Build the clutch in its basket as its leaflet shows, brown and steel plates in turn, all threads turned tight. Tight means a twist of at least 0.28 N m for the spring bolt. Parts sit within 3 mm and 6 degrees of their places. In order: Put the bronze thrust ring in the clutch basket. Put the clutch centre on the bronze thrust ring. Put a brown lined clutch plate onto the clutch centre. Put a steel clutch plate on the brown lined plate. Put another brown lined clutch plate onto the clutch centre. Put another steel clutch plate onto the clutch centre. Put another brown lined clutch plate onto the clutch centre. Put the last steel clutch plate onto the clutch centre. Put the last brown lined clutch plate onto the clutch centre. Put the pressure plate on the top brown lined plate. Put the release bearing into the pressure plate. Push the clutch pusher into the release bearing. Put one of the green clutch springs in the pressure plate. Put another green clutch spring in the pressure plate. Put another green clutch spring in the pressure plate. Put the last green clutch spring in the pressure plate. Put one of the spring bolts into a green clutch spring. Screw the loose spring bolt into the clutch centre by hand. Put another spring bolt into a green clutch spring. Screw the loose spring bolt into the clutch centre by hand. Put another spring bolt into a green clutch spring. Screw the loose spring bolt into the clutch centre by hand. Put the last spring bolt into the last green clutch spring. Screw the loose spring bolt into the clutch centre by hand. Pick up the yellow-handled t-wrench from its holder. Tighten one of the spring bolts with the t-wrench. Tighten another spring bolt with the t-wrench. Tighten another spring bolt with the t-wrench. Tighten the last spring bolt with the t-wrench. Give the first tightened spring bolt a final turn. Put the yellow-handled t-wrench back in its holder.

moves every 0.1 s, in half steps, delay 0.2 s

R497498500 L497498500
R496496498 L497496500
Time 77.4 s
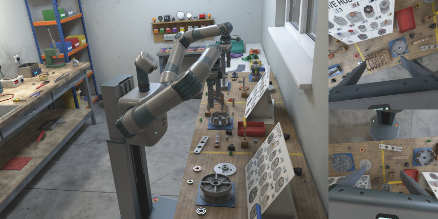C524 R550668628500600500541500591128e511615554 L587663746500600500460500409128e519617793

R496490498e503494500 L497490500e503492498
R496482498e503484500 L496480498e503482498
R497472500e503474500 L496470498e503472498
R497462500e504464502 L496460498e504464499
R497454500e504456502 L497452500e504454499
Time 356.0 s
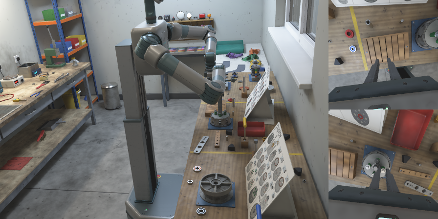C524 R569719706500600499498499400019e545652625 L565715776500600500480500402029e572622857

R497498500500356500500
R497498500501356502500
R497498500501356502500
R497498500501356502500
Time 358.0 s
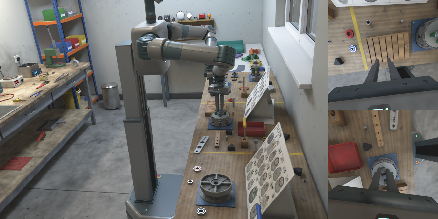C524 R569719706500600500413500549019e563609632 L565715776500600500480500402029e572622857

hold
R497498500500502500481
hold
R497498500500500500500
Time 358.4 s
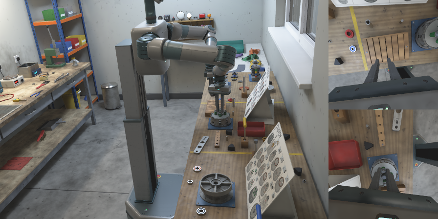C524 R569719706500600500411500546016e563609632 L565715776500600500480500402029e572622857

hold
R497498500500526500500
R497498500500572500500
R497498500500616500500e488532484
R497498500500638500500
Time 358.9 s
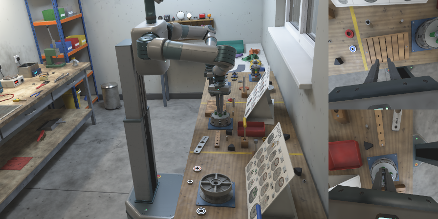C524 R569719706500600500413500549009e563609632 L565715776500600500480500402029e572622857

R497498500500644500500
R497498500500644500500
R497500500500644500500
R497500500500644500500
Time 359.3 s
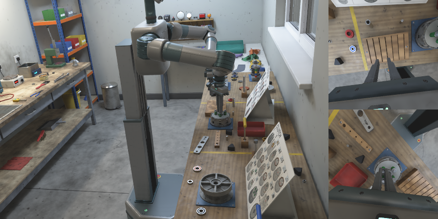C524 R568719706500600500469500595009e561616629 L565715776500600500480500402029e572621857

R497500500500644500500e482546488
R498500501500644500500
R498498501500646500500
R498498501500646500500
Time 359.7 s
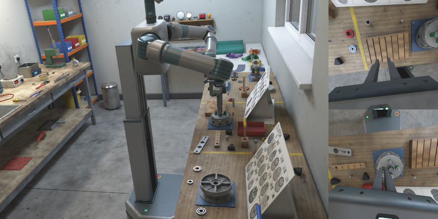C524 R568719706500600500553500585009e558625626 L565715776500600500480500402029e572621857

R498498501500646497500
R498500501500644497500
R499500498500644500500e478548496
R499500498500644500500
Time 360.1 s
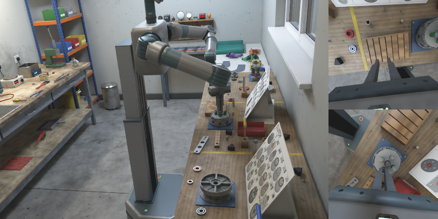C524 R569719706500600500599500514009e554633625 L565715776500600500480500402029e572622857

R499500498500644500500
R499498498499644498500
R499498498499646498500
R499500498500646500500
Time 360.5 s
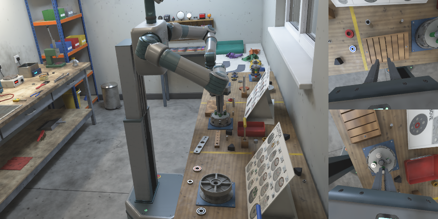C524 R569719706500600500574500433009e550642624 L565715776500600500480500402029e572622857

R499500498500646500500
R499500498500644500500
R499500498499644498500e469552512
R497500500499644498500
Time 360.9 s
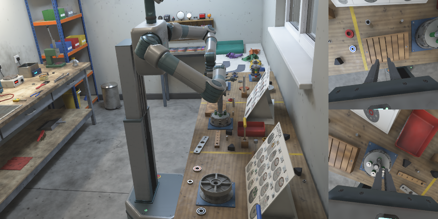C524 R569719706499600500496500400009e544652625 L565715776500600500480500402029e572622857

R497500500499618498500
R497500500500572500500
R497500500500530500500
hold
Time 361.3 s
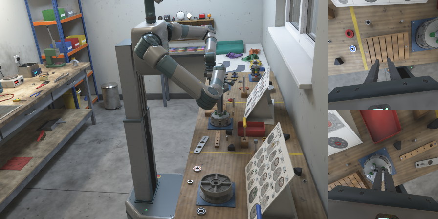C524 R569719706500600500423500436009e539661627 L565715776500600500480500402029e572622857

hold
hold
R499498498500500500510
hold
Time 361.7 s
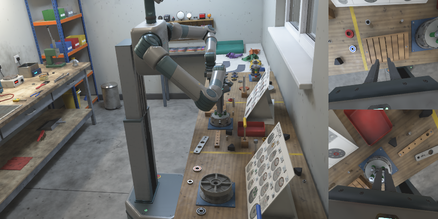C524 R569719706500600500415499447009e538663628 L565715776500600500480500402029e572622857

hold
R497498500
R497498500500474500500
R497498500502426499500
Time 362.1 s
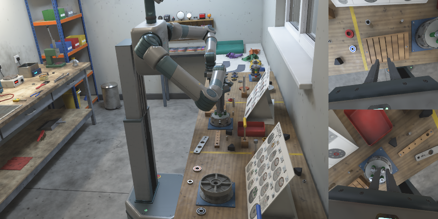C524 R569719706499600500415499447019e538663628 L565715776500600500480500402029e572622857

R497498500502384499500
R499498498500362500500
R498498501500358500500
R498498501500356500500
